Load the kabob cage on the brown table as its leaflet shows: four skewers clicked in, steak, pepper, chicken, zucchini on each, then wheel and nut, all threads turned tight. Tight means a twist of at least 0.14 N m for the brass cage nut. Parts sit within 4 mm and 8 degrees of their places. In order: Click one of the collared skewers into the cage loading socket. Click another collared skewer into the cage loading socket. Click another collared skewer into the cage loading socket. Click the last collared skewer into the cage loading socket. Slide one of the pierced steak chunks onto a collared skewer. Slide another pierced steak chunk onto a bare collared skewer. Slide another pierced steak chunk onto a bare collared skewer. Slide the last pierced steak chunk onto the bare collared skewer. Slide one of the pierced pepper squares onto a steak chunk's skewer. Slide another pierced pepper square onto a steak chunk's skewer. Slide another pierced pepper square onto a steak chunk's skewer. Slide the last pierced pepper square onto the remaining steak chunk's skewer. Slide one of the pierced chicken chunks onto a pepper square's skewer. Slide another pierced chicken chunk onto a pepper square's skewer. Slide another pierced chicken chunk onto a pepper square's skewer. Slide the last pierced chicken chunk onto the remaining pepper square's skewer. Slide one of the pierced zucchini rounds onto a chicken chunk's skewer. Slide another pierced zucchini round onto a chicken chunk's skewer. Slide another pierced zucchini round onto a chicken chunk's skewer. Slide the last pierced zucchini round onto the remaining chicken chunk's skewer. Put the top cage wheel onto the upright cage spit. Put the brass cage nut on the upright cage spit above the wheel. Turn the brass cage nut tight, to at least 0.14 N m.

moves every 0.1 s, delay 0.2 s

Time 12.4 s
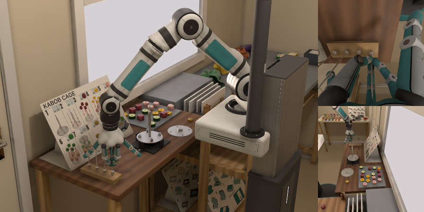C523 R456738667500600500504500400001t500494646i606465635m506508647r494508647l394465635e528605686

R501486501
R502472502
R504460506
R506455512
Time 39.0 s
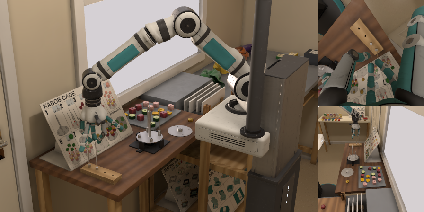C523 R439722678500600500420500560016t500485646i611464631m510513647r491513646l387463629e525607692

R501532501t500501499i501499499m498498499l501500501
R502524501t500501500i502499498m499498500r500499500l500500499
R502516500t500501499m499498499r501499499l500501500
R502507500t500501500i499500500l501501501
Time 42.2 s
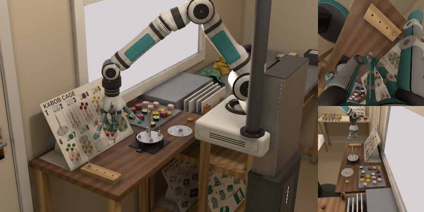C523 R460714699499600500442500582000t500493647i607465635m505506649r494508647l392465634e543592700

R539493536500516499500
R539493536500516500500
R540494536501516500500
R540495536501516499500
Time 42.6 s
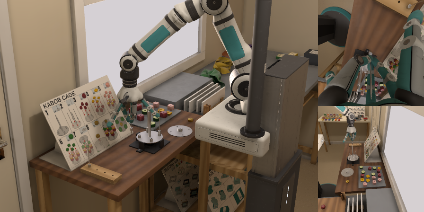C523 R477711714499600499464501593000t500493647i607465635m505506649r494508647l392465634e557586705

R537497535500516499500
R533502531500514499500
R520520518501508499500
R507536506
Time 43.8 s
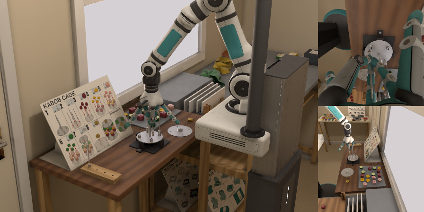C523 R494726731500600500489500599000t500493647i607465635m504505648r494508647l392465634e558586711

R496509502
R499509501
R503508499500500501500
R506506498
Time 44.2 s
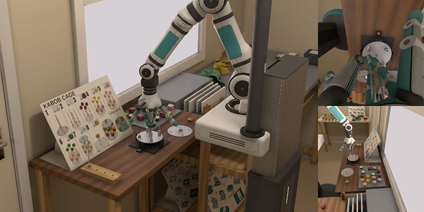C523 R492730732501600500489500599000t500493647i607465635m504505648r494508647l392465634e553588712

R505503499
hold
hold
R501499500
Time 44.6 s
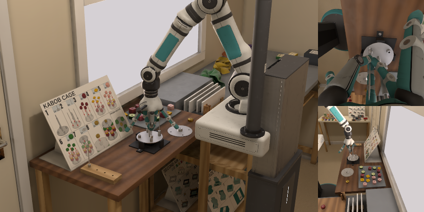C523 R494732731500600500489500599000t500493647i607465635m504505648r494508647l392465634e553588712

Ri502499498m499499500l499499499
Rt500501500i501500499m499500500r500499500l499500500
R501498500t500499500i501500500m500501499r500501500
R501497500i501500499m501501499r500501500
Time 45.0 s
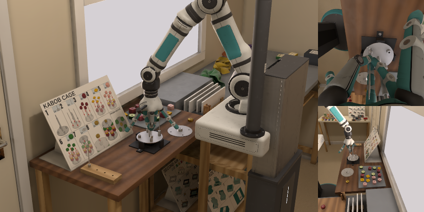C523 R493732731500600500489500599000t500493647i606466635m504505649r494508648l392465633e553588712

Rt500499500r499501500l501500501
R502498500504500500500t500499500i500499500m502502500l502501502
R502497499508500501500t500497500i498500502m502503500r498502500l502500502
R503496498513500502500t500494499i502499498m504506499r497504499l498499498
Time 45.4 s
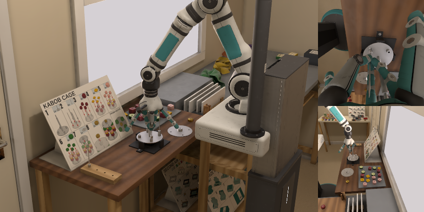C523 R493731731500600502489498599003t500492647i607465634m505506648r493509648l392465634e553588712

R503496497516500502500i504499496r498503499l496498496
R503498497517500502500i506498495m502504500r500501500l496498496
R502502498517500502500r501500500
R502506498518501502500i503499497
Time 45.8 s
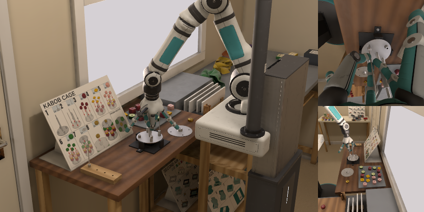C523 R494730730497597524489476596013t500486646i610464632m509511647r491512647l392465634e555587706

R501509498518501502500l496499496
R501511498516500502500
R501512498515500502500
R502509499511500502500
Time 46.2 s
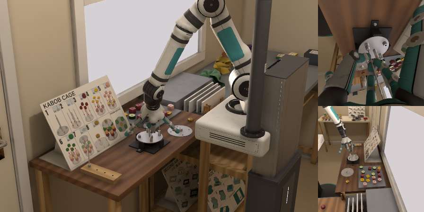C523 R494734730495587548490452587013t500486646i612463629m509512647r491512647l391464633e547590701

R501505500507500501500
hold
hold
R502499500
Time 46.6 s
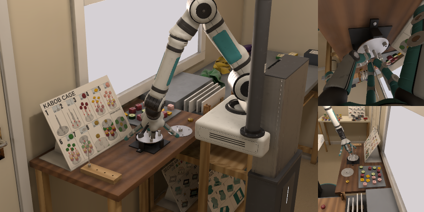C523 R494737730494581558491441581013t500486646i613463629m509512647r491512647l391465633e541593697

hold
hold
hold
R501503500t500503501m498497500r502496500l496499496
R501507501t500504501m497496500r503495500
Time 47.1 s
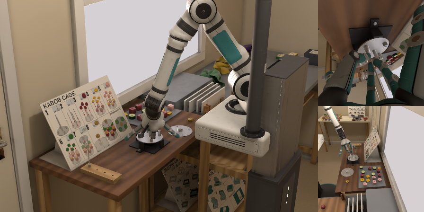C523 R494737730494581558491442581013t500486646i613463629m509512647r491512647l391465633e541593697

R501508501t500505500m496495500r504495500
R501508500t500506499m496495499r505494500
R501508501t500501500m498497498r503496499
R501510503t500501498i497501503m496495495r504495495l498499498
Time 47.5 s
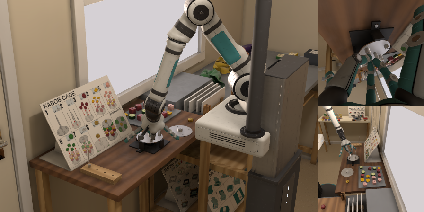C523 R494739729494581558491442581004t500493645i613463629m507509649r493509649l391465633e538595697

R501511504t500501498i494502505m495493494r506494493l502501501
R501512504t500498501i494502505m495495496r505495495l504501503
Ri494502505l503501503
R501508505500500500500i494502505
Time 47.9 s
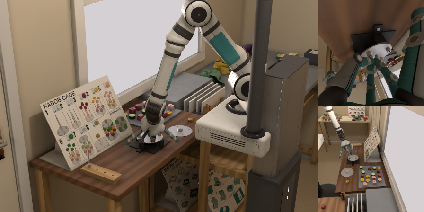C523 R494742729494581558491441580000t500499640i608465633m508509647r493509648l396466637e536597696

Ri494502504l499500499
Ri494502504
Rt500497503m496496498r504495497
R501504505t500499501i501500499m499499499r501498499
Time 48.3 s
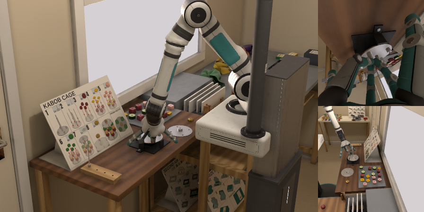C523 R494742729493581559491441580001t500499641i601467638m508509647r493509648l397467637e536597696

R501500506t500499500i504499498m500500499r500501500
R501496506m500501500r500501500
R500493505t500499500m500501500r500501500
R500491504m500502500r499502500
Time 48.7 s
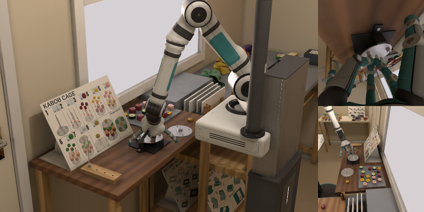C523 R494741729494581558491441580004t500496642i603466637m509509647r492510648l397467637e537596697

R501490502t500500498m502503500r498503500
R501489501t500494500i503499498m503506500r496506500l497499498
R501488501t500489502i506498495r497505499l494498495
R501481501t500489504i506498494l493498494
